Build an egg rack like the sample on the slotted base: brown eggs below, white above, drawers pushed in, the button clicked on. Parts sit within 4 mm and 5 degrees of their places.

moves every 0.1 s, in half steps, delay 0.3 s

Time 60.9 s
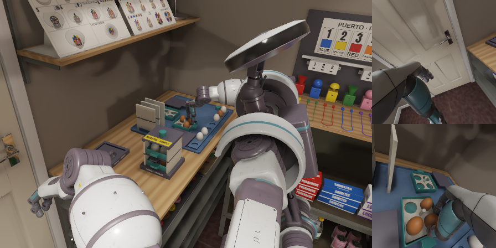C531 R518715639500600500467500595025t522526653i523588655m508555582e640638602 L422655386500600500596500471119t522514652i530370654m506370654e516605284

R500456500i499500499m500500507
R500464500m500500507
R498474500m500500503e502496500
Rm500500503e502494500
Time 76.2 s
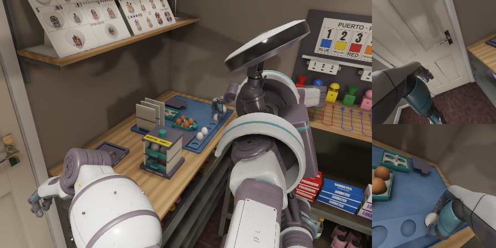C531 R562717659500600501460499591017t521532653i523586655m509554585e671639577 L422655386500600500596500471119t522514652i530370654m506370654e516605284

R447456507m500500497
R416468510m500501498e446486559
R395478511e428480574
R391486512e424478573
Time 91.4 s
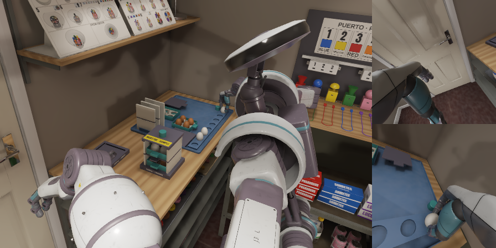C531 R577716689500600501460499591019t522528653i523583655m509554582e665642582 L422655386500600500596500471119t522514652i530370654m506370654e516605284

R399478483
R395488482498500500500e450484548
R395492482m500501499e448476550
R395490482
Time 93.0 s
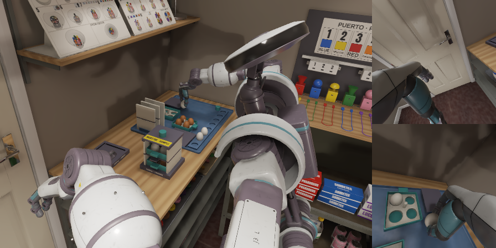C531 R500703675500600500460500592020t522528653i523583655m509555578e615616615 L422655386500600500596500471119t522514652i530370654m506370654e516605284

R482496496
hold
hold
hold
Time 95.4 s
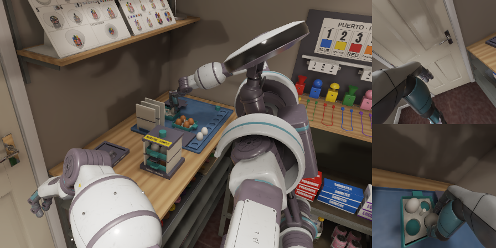C531 R489716673500600501459499591024t522526653i523585654m509555578e600609618 L422655386500600500596500471119t522514652i530370654m506370654e516605284

R559476429500468500500t500496500i499507500m499501509e622566466
R568492419498464500500t500499500m499500508e620566458
R570500415498462500500m500500507
R571504413498462500500
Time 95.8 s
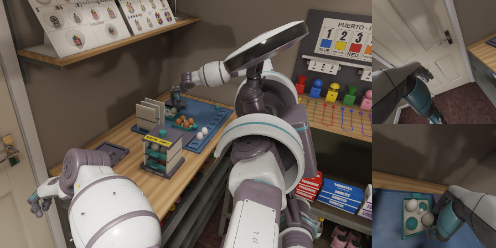C531 R495706667500600501450499587031t521522653i522592654m509554584e619619614 L422655386500600500596500471119t522514652i530370654m506370654e516605284

R571500413498462500500
R573502412496462499500m500500501
R571502413496462499500e588526438
R571502413498462500500e582512438
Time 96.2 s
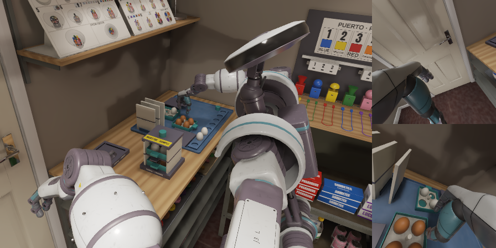C531 R509705649500600502429499570032t522522653i522594654m509555592e642631603 L422655386500600500596500471119t522514652i530370654m506370654e516605284

R571502413498462500500e578504438
R570504415496462499500e576498437
R562502424496466499500e564490445
R556506435496470499500e552494450
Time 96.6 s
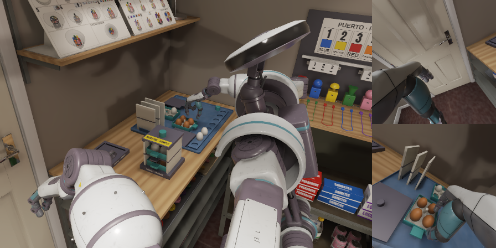C531 R524705631500600502413499549032t522522653i522594654m509554593e660636589 L422655386500600500596500471119t522514652i530370654m506370654e516605284

R542510452496478499500e536510459
R525512469498486500500e522528466
R511508486e508524481
R503504495e499514494
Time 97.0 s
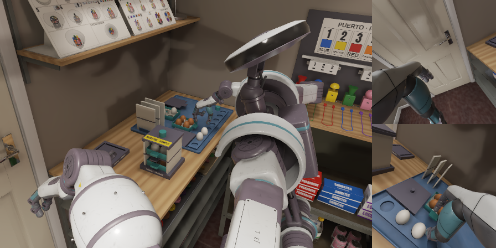C531 R536706616500600501404500527032t522522653i522594654m509554593e671636578 L422655386500600500596500471119t522514652i530370654m506370654e516605284

Re498500502
hold
hold
R500518500
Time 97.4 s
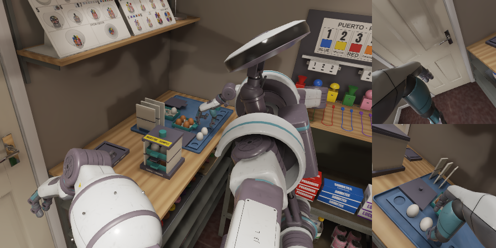C531 R538707613500600500403500523032t522522653i522594654m509554593e672640576 L422655386500600500596500471119t522514652i530370654m506370654e516605284

R500532500
R502540500
R502538500
R500532500
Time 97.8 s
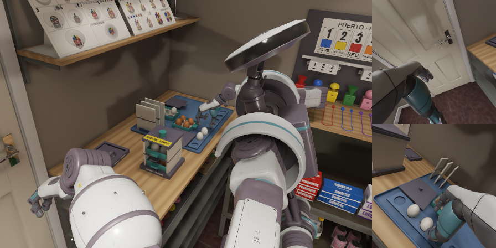C531 R539709613500600500403500523032t522522653i522594654m509554593e672640576 L422655386500600500596500471119t522514652i530370654m506370654e516605284

R500524500
R500514498
hold
R500500500
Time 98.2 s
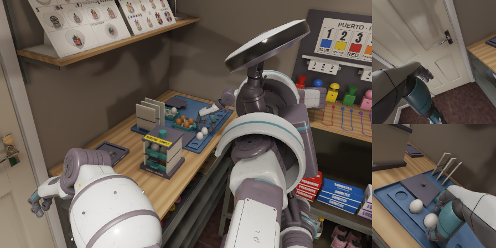C531 R539717613500600500403500523032t522522653i522594654m509554593e671641576 L422655386500600500596500471119t522514652i530370654m506370654e516605284

Rt500502500i500499500
Rt500505500i500496500
hold
Rt499505500i500496500
Rt500504500i501496500
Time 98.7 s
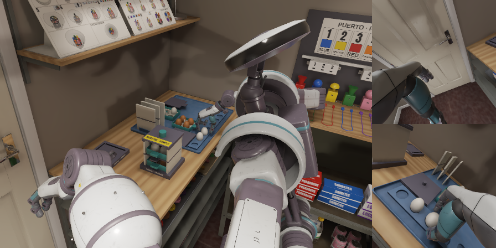C531 R539718613500600500403500523030t522523653i522593654m509554593e671642576 L422655386500600500596500471119t522514652i530370654m506370654e516605284

Rt500504500i501496500
Rt500504500i500496500
Rt500504500i500496500
Rt500501500i500499500
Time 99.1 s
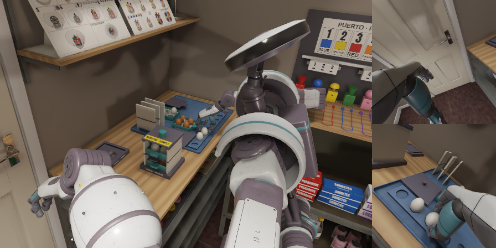C531 R539718613500600500403500523022t521529653i523588655m509554593e671641576 L422655386500600500596500471119t522514652i530370654m506370654e516605284

Rt500505499i500495499m500500498
Rt501509498i501491498m500499496
Rt500510498i501490498
Rt501511498i502489498m500500496
Rm500500496
Rm500500496
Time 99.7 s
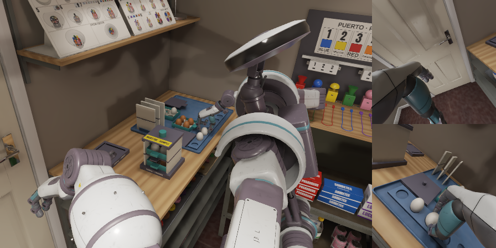C531 R539718613500600500403500523019t521531653i522586654m509554589e671641576 L422655386500600500596500471119t522514652i530370654m506370654e516605284

Ri501490498m500500496
hold
R500496500m500500496
R495478503
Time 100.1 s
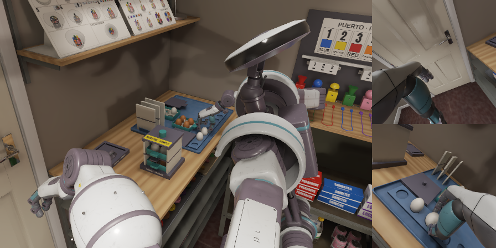C531 R539718613500600500403500523018t521531653i523586655m509554584e671642576 L422655386500600500596500471119t522514652i530370654m506370654e516605284

R490456510500498500500
R470444526500492500500m500501498
R447444543500486500500
R431450558500482500500
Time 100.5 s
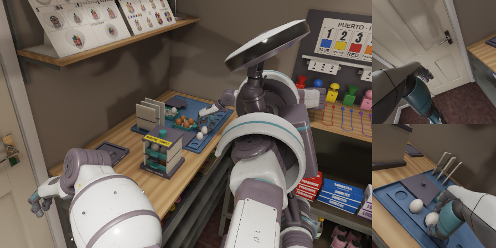C531 R538713614500600500403500523018t521531653i523586654m509554581e671641577 L422655386500600500596500471119t522514652i530370654m506370654e516605284

R427458561498482500500e426470575
R426470563500482500500e420466574
R424480565500482500500
R424490565500480500500
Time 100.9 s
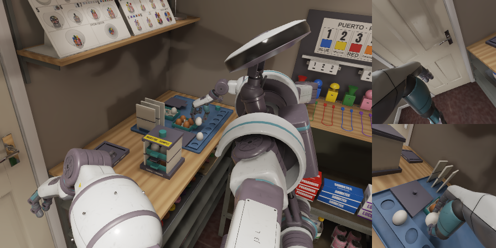C531 R523702626500600499400500510019t521531653i523586654m509555579e659636590 L422655386500600500596500471119t522514652i530370654m506370654e516605284

R421494566502480500500
R421500568502482500500
R423502569502482500500
R423502567502482500500
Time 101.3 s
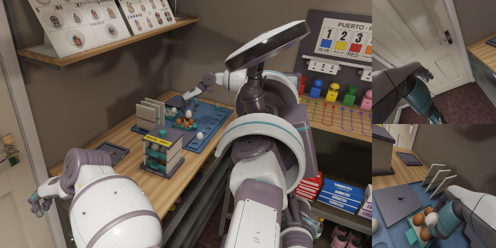C531 R509700638500600499400500497019t521531653i523586654m509555579e640629604 L422655386500600500596500471119t522514652i530370654m506370654e516605284

R426504565502482500500
R433504559502484500500
R443506551502486500500
R459506538500490500500e417464512
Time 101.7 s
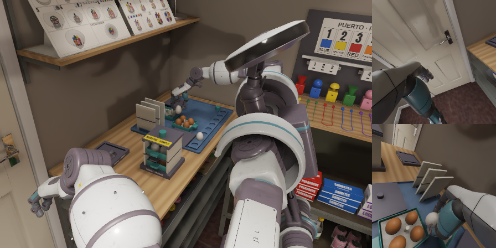C531 R493701652500600499401500483019t521531653i523586654m509555579e616617615 L422654386500600500596500471119t522514652i530370654m506370654e516605284

R472504524500494500500
R487502511502496500500
hold
hold
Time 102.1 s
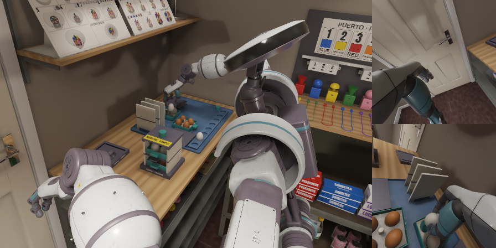C531 R483702660500600499403500475018t521532653i523585654m509555579e599608619 L422655386500600500596500471119t522514652i530370654m506370654e516605284

hold
R502518500
R502536500500502500500
R502548498
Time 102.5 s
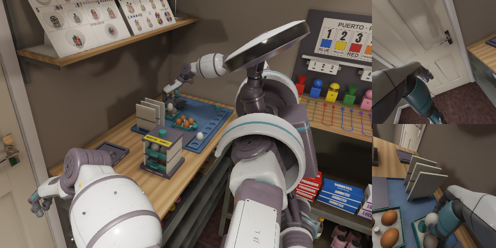C531 R483701661500600500403500474018t521532653i523585654m509555579e598607619 L422655386500600500596500471119t522514652i530370654m506370654e516605284

R502546498
R502540500
R502532500
R500524500
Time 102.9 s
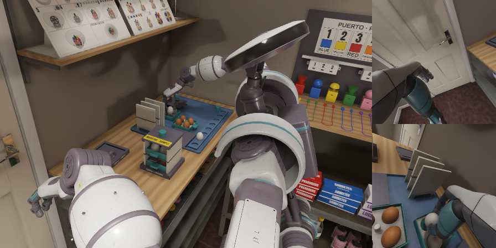C531 R483710660500600500403500475018t521532653i523585654m509555579e595608619 L422655386500600500596500471119t522514652i530370654m506370654e516605284

R498518500
hold
R500504500t501508499i501492499m500501500
Rt500503500i500498500m500501500
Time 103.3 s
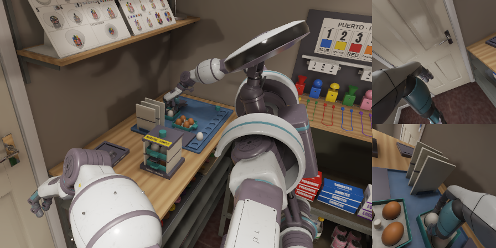C531 R483716661500600500403500475018t521532653i523585654m509555579e592609619 L422655386500600500596500471119t522514652i530370654m506370654e516605284

Rt500499500i500501500m500499500
R502504500498500500500m500499500
Rt500499500i500501500
Ri500501500
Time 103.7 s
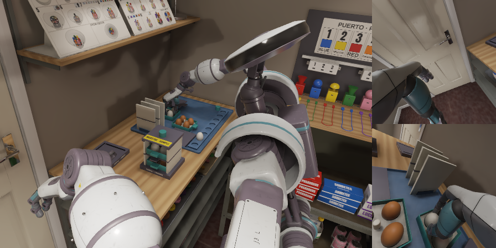C531 R483716660499600500403499475019t521531654i522586655m509556579e592609619 L422655386500600500596500471119t522514652i530370654m506370654e516605284

Rt500499500i500502500
hold
R500496500
R500474500t500498500i500499500m500500504
R503452497i499500500m500500507
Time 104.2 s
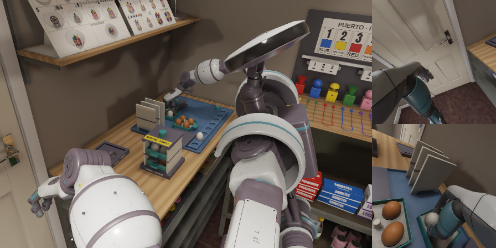C531 R483716660500600499403499475022t521529654i522588655m509555579e592609619 L422655386500600500596500471119t522514652i530370654m506370654e516605284

R520444474500504500500t500494500i499504500m500500507
R541454446500508500500t500494500i499506500m500500508
R558476425500512500500m500500507
R563492414500514500500e629568466
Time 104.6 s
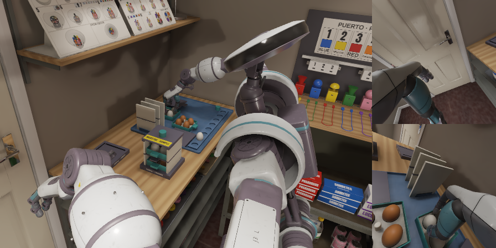C531 R485708659500600499403500476025t521527654i522589655m509555585e599609619 L421655386500600500596500471119t522514652i530370654m506370654e516605284

R565500410498514500500
R567500413498514500500
R565500412500514502500m500500501
R565500410500514500500
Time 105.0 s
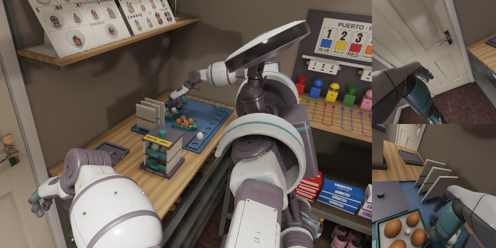C531 R499705640500600500401500487032t521522654i521594655m509554592e625621612 L422654386500600500596500471119t522514652i530370654m506370654e516605284

R567500411498514500500e589534444
R567502411498514500500e585526441
R567504413498514500500e582528437
R565502414498514500500e574526435
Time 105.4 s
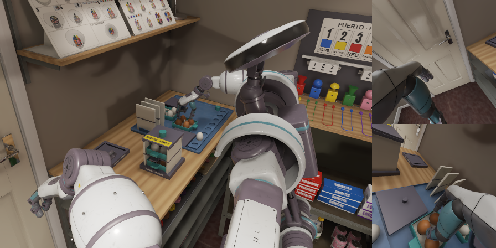C531 R511705623500600500400500497032t521522654i521594655m509554593e646632600 L422655386500600500596500471119t522514652i530370654m506370654e516605284

R561504420498514500500e570520436
R551504429498512500500
R538510449498508500500
R521510470
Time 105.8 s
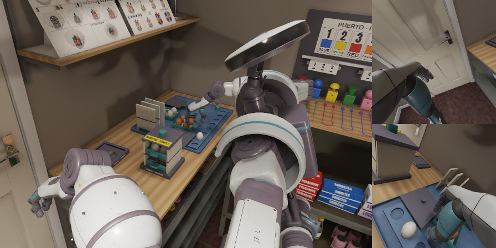C531 R525705606499600500400499507032t521522654i521594655m509554593e662637586 L422655386500600500596500471119t522514652i530370654m506370654e516605284

R509510486498502498500
R503504497
hold
hold
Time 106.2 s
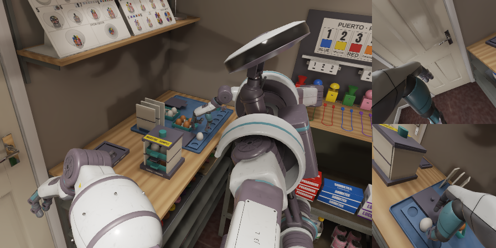C531 R531707598500600500401500512032t521522654i521594655m509554593e668639580 L422655386500600500596500471119t522514652i530370654m506370654e516605284

R500516498
R500532498502500500500
R500538500
R500536502
